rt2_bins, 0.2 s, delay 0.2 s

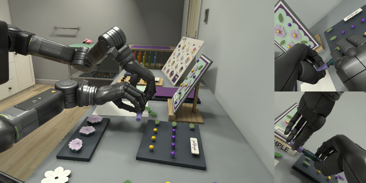R 641 -49 75, 76 7 -65, 65 2 76, 9, tips 16 35 124, 23 59 125, 4 58 125, -12 58 122, -28 55 109. L 647 22 77, 0 1 -100, -100 0 0, 8, tips 13 -35 124, 20 -59 125, 4 -59 125, -12 -54 122, -28 -57 109. Base. Camera 664 -625 325, -5 95 -32, 100 6 3

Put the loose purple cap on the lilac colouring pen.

0 128 124 127 128 128 128 255 128 128 128 128 128 128 128 128 128 128 128 128 128 128 128 128 128 128 128 128 128 255 129 129 129 128 128 128 128 128 128 128 128 128 128 128 128 128 128 128
